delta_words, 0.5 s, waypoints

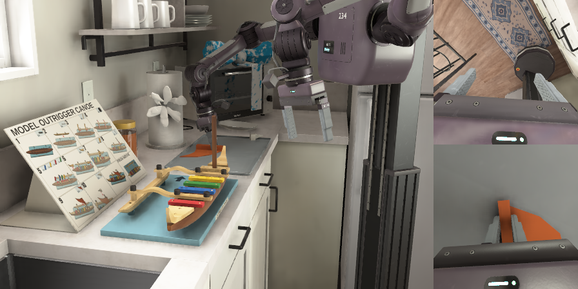R -9 464 1797, 25 97 -7, -26 0 -96, 19. L 212 253 1086, 21 98 -5, -51 16 84, 110. Base. Camera 487, 0 25 97, 100 0 0

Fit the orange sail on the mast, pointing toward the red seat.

R left 1 up 15 ccw 1 close 5 L near 1 tipaway 0 B500500500
